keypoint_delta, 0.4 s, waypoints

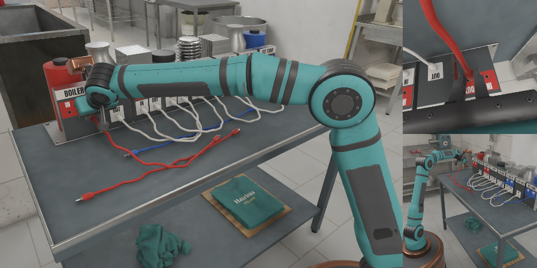R -341 436 840, -45 71 55, -78 -1 -63, 16. Camera 568, 1 51 86, 100 -2 0

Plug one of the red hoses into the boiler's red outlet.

R477510548496499496519500517
